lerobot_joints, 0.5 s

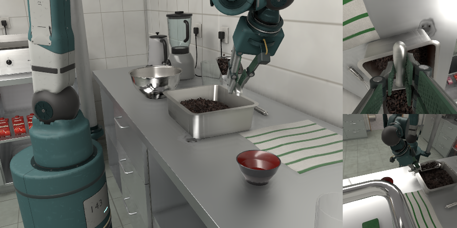R joints -10 6 122 28 108 -102, 533 226 209, -38 39 -84, -86 -48 17, 19. Torso joints 66. Camera 735 -716 460, -38 86 -34, 92 40 -4
{"j1.pos": -9.9, "j2.pos": 6.2, "j3.pos": 122.0, "j4.pos": 28.3, "j5.pos": 107.9, "j6.pos": -102.0, "grip.pos": 12, "t1.pos": 65.8}

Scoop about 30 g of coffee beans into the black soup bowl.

{"j1.pos": -5.1, "j2.pos": 6.2, "j3.pos": 116.6, "j4.pos": 15.5, "j5.pos": 106.6, "j6.pos": -108.9, "grip.pos": 0, "t1.pos": 65.8}
